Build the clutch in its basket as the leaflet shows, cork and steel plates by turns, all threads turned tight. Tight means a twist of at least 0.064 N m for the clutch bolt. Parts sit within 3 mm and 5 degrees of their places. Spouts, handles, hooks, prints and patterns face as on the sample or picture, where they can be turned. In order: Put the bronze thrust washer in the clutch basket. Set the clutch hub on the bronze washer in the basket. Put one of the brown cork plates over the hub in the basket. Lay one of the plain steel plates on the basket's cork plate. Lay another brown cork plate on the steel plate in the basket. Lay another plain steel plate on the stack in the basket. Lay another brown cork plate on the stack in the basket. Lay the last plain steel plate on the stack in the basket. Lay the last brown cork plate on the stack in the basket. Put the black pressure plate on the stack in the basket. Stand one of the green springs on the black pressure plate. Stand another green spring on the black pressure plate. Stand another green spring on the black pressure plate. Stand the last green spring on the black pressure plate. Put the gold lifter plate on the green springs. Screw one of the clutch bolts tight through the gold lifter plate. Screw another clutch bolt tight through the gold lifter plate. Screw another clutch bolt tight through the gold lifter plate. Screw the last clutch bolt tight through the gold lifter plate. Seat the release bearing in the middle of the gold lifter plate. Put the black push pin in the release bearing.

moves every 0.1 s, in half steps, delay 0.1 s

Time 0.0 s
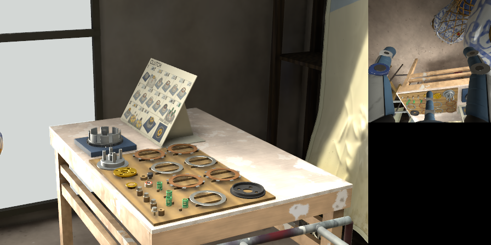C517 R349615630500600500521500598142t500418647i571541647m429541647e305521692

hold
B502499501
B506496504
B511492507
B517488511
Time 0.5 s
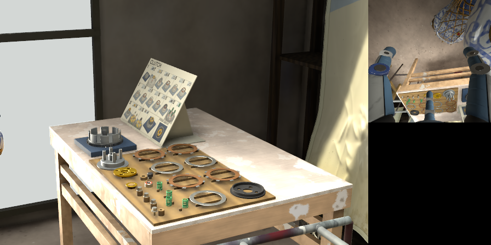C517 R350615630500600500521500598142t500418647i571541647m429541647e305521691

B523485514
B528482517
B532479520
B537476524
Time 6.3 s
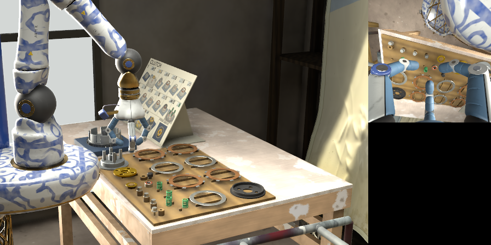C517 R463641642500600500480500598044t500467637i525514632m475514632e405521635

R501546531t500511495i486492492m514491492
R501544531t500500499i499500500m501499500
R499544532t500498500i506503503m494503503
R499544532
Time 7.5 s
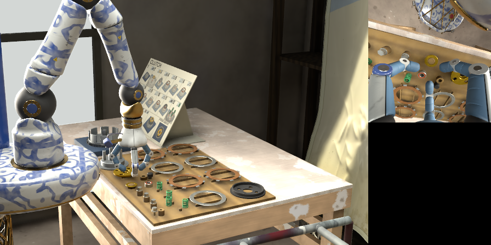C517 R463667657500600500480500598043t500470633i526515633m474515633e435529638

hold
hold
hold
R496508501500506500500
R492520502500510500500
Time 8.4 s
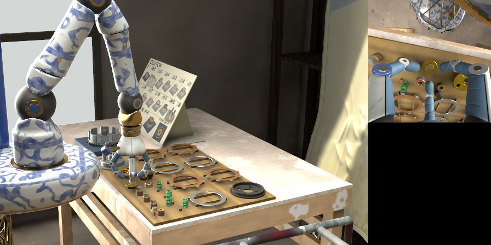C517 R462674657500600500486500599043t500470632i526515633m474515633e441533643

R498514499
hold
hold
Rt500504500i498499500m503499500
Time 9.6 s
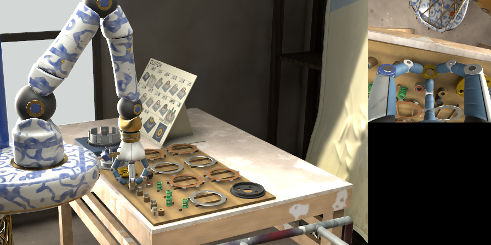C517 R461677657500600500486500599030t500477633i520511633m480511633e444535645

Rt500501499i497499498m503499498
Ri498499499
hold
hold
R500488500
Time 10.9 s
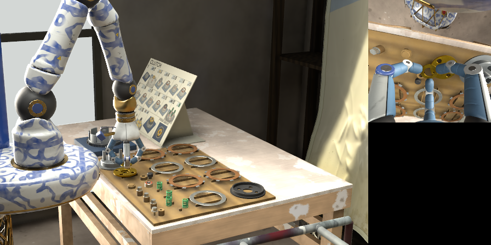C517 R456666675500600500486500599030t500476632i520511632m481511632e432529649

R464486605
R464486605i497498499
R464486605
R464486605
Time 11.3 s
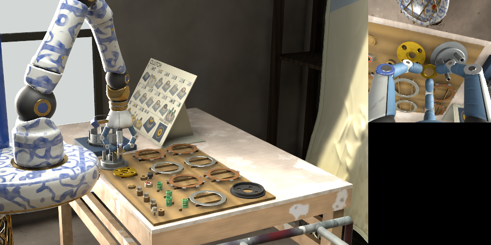C517 R448663697500600500486500599029t500476632i519511632m481511632e429531659

R464486605t500502499i498498499m502498499
R464486605
R464486605m503498499
R464488605
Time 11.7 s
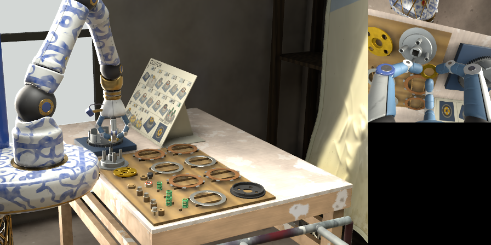C517 R441660720500600500486500599029t500476632i519511632m481511632e427534669

R464492605t500503498i497499498
R464496605
R466498602
R470500588
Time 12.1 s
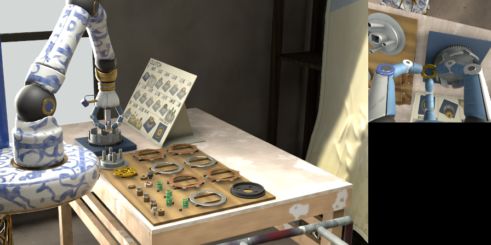C517 R433658742500600500486500599029t500476632i519511632m480511632e426542681

R476506572
R484514544
R494520521
R500514506
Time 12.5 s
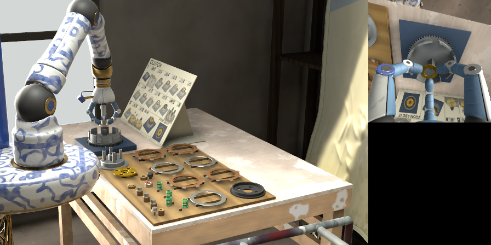C517 R428660758500600500486501599029t500476632i519511632m480511633e424550691

hold
hold
hold
hold
Rt500502499i498498499m504498498
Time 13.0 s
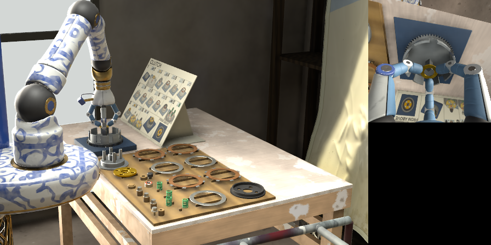C517 R428661759500600500486500599029t500476632i519511632m480511633e424551692

hold
hold
R500500500
R502502499502500501500
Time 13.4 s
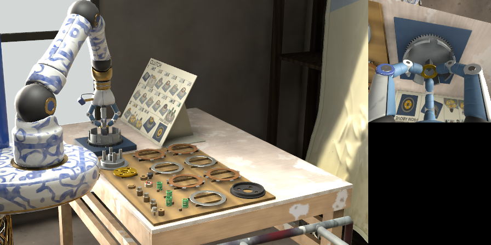C517 R428661759500600500486500599029t500476632i519511632m481511633e424551692

R502504499
R502508499
R500510500
R500510500
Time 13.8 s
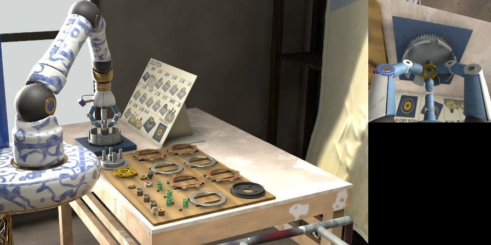C517 R428663759500600502486498599029t500476632i519511632m481511633e425551692

R500510500
R500510500
R500510500
R500510500
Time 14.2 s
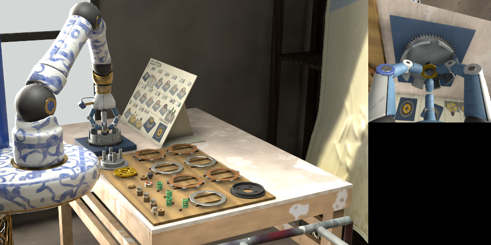C517 R428665759500600501486499599029t500476632i519511632m481511633e425552693

R500512500
R500512500
R499510498
R499510498
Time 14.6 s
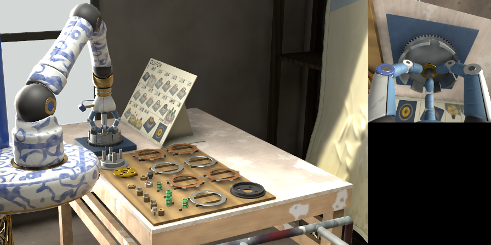C517 R428668759500600501486498599029t500476632i519511632m481511633e425553694

R500508500
hold
Rt500501500i499499500m502499499
Rt500501500i499500500m501500500
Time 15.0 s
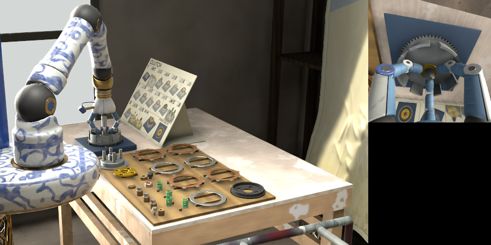C517 R428669759500600501486499599029t500476632i519511632m481511633e425554695

Rt500499500i501501500m499501500
Rt500498500i502501500m498501500
Rt500497500i503501500m497501500
Rt500498500i503502500m497502500
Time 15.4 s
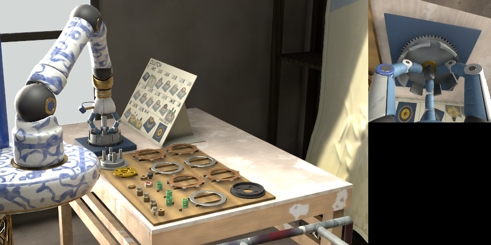C517 R428669759500600502486498599032t500475632i521512633m480511633e425554695

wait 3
Rt500500501
hold
hold
R500490500
R500478500
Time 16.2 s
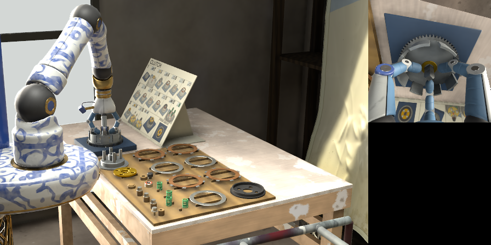C517 R428669759500600501486499599037t500474633i523513633m477513633e425554695

R499462498
R499452498
R500458500
R500472500
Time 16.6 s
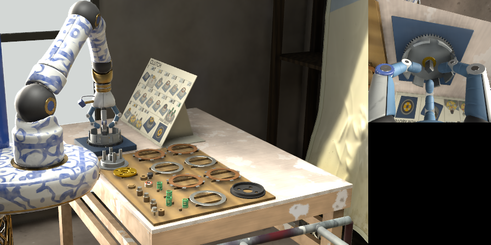C517 R428662759500600502486498599037t500474633i523513633m477513633e425551692

R500486500
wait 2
R500500500
hold
Rt500493506i506503506m494503506
Rt500476514i520512514m479512514
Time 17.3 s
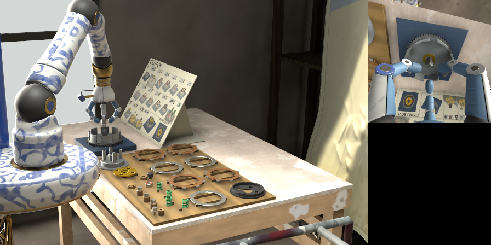C517 R428658759500600502486498599037t500474633i523513633m477513633e424549690

Rt500461515i533519515m467519515
Rt500454507i537522508m463522508
Ri526515502m474515502
Rt500482498i518510498m482510498
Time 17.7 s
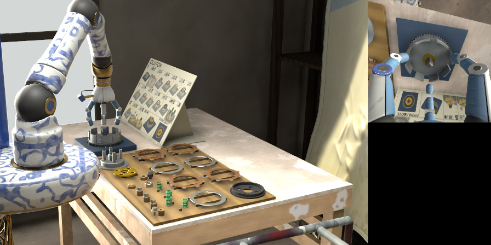C517 R428658759500600502486498599109t500436649i553531649m447531649e424549690

hold
hold
R500486500
R501476498
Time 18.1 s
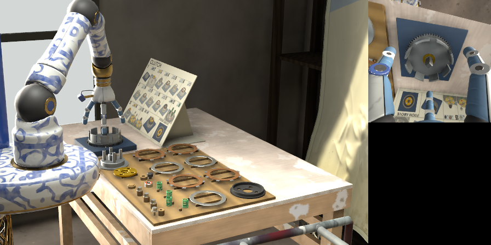C517 R428658759500600502486498599142t500418647i571541647m429541647e424549690

R503474491501498502500
R504480484501496502500t500503500i497499500m503499500
R506490477500494500500t500509500i492496500m508496500
R508496472499494498500t500511500i490494500m510495500
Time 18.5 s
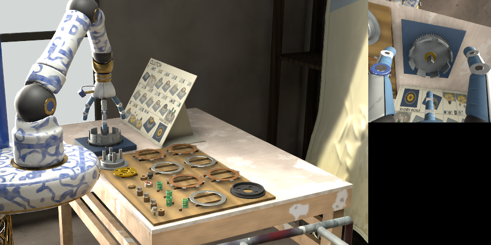C517 R428653757499600502485498599142t500419647i571541647m429540647e424546687

R510498470500492500500t500510499i491495499m509495499
R509500466498492501500t500508499i491495499m509495499
R511500466498492501500t500506500i490494500m509494500
R511500466500492500500t500505500i489494500m510494500
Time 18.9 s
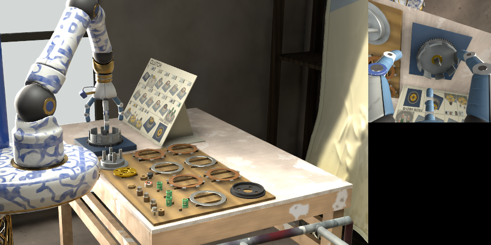C517 R430653751499600502479498598119t500432647i558534647m442534647e425543683

R511500466500492500500t500506500i489494500m511494500
R510500464498492501500t500507500i490494500m510494500
R511500466500492500500t500508500i490494500m510494500
R511500466500492500500t500508500i490494500m510494500
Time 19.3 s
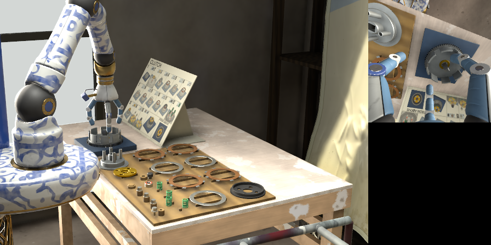C517 R432653743499600502473498596095t500439647i546527646m454527646e426540678

R511500467499492498500t500509500i490494500m510494500
R509500468498492499500t500509500i490494500m510494500
R509500466498492501500t500509500i490494500m510494500
R511500466500492500500t500511500i495497500m509495500
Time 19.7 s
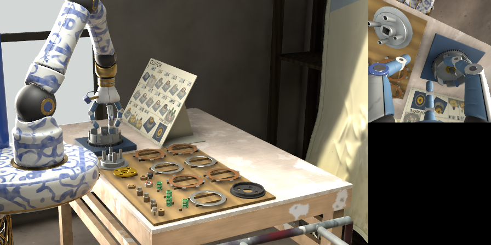C517 R434653736500600501468499595071t500450647i534520647m465520647e427537674

R511502466500492500500t500512500i496497500m505498500
R511502466498490501500t500512500i497498500m503498500
R511504466498492501500t500503499i496498499m504498499
R511504466500492500500t500512497i483490494m517490494
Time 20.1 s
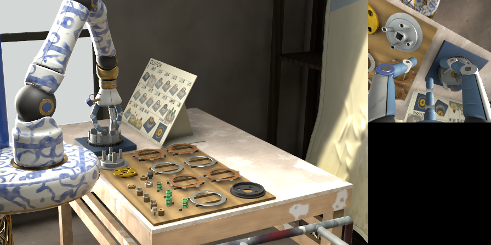C517 R437654729499600501462499592051t500464647i528516647m473516647e427535669

R511502466500492500500t500505500i499500500m501500500
R511502466500492500500t500510498i491495497m509495497
R511504466500492500500t500499502i507504503m492505503
R511504466499492498500t500498501
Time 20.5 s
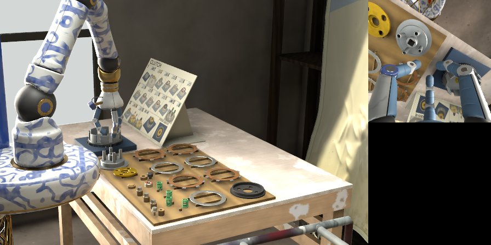C517 R439654722499600501456498590033t500472646i520512645m480512645e428533665

R511504466498492499500
R509504466498492501500
R508504472500492500500
R508504477500492500500m499500500
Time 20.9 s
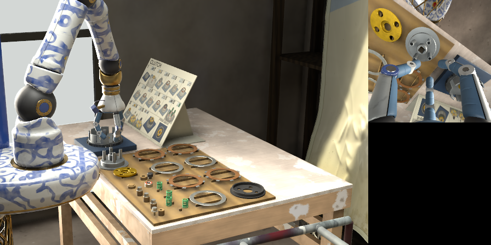C517 R441655714499600501451499587042t500470647i525514647m475515647e428531661

R506508479500494500500
R505514482500496500500
R502520487
R502524491
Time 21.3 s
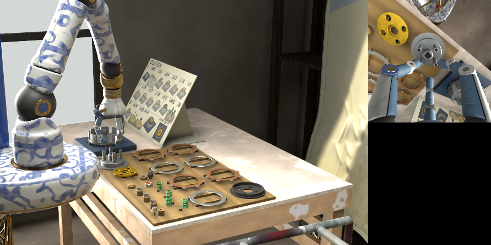C517 R442657710500600501447499585043t500470647i525514647m474515647e428531660

hold
R502504499
R500500500
hold
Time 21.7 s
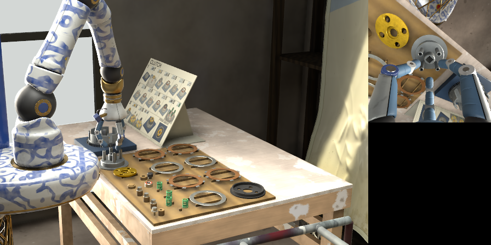C517 R443660709500600501447499585043t500470647i525514647m474515647e430532661

hold
R500508500
R501520502498500501500
R502530501
R502534501
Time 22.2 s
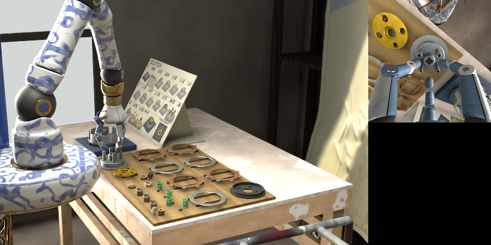C517 R443663709499600500447499585043t500470647i525514647m474515647e431533663

R499530498
R500524500
R500512500
hold
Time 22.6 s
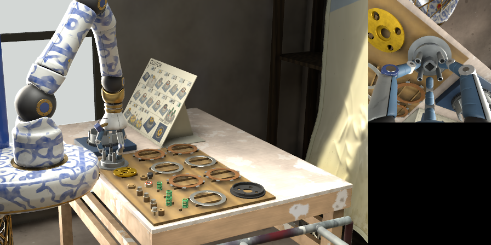C517 R443669709499600500447499585043t500470647i525514647m474515647e434536667

hold
Rt500503500i497499500m503498500
Rt500509500i492496500m508496500
Rt500502499i497499499m503499499
Rt500508497i490494496m510494496
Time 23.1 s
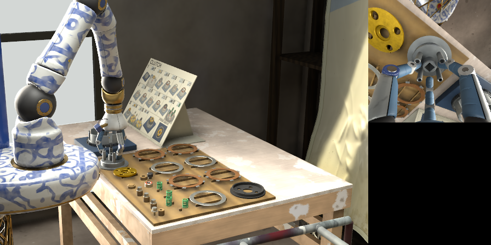C517 R443669709499600500447499585037t500473647i523513647m476514647e434537668

Rt500501500i500499500m503498500
Rt500498501i501500501
Rm501499502
Rt500504498i494496497m504498498
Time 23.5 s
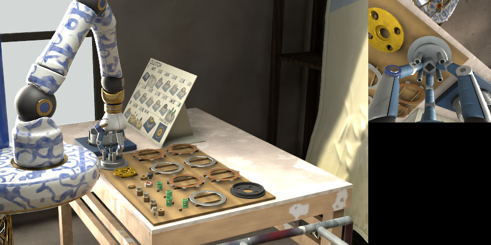C517 R443669709499600500447499585031t500475647i521513647m482511646e434537667

Rt500513495i485491493m513492493
Rt500517493i480488489m517490489
Rm514492492
Rt500515494i484486490m509495495
